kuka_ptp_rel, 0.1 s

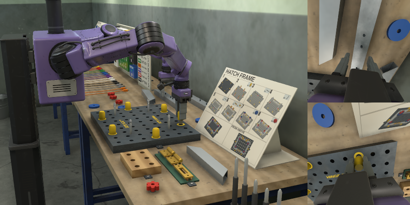R joints 111 27 51 91 -49 -73 71, 531 -134 891, 0 0 -100, 4 -100 0, 27. L joints 100 32 49 55 97 79 -97, 637 331 864, 0 0 -100, 100 2 0, 55. Torso joints 753. Base. Camera -29 -1551 1384, 28 92 -27, 95 -30 -1

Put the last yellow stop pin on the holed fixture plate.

R: PTP_REL {A1 -0.30, A2 -0.16, A3 -0.10, A4 -0.22, A5 -0.20, A6 0.30, A7 -0.11}
R: GRIP(18.2)
L: PTP_REL {A1 -0.34, A2 -0.13, A3 0.07, A4 -0.32, A5 0.06, A6 -0.15, A7 -0.06}
